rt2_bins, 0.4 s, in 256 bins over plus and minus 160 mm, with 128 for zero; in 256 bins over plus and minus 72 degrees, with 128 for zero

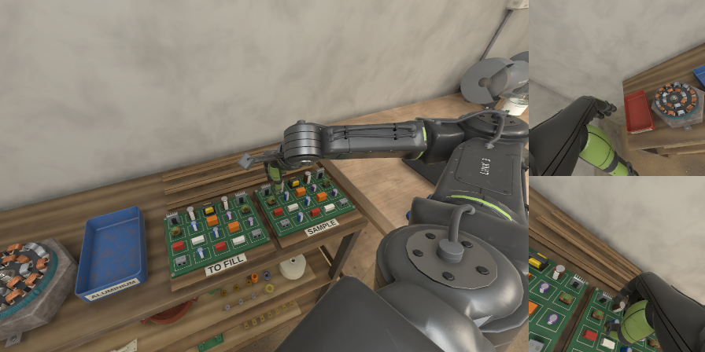R 395 -363 105, 0 -2 -100, 92 -39 1, 19, tips 15 23 125, 15 71 126, 6 43 74, -10 41 65, -22 39 59. L 461 371 330, 0 0 -100, -100 0 0, 96, tips 15 12 123, 21 -106 124, 4 -106 125, -13 -107 122, -28 -104 102. Base. Head -42 43. Camera 83 -55 545, 54 -48 -69, -66 -75 0

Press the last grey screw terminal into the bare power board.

0 126 91 126 128 128 127 203 128 128 128 128 128 128 128 128 128 128 128 128 128 128 128 128 128 128 128 128 128 0 128 128 128 128 128 128 128 128 128 128 128 128 128 128 128 128 128 128 128 128
